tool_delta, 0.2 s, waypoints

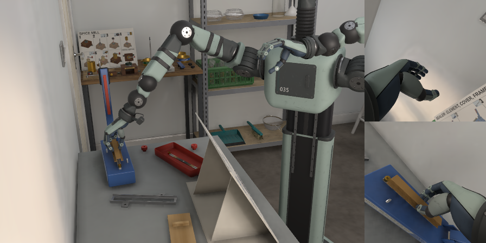R -273 658 1399, 1 100 -1, -98 1 -21, 14, tips 12 26 104, 20 52 105, 5 52 105, -8 36 47. L 233 303 1188, -73 64 -24, 61 77 20, 49, tips 12 -8 104, 17 -70 105, 4 -70 105, -11 -71 102. Base. Camera 755, -1 37 93, 100 4 0

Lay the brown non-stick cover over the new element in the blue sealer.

R500500507499500500486t501511497i499494498m499495498r500500500 L500500499500500500501t500500500i500500500m500500500r500500500 B500500500
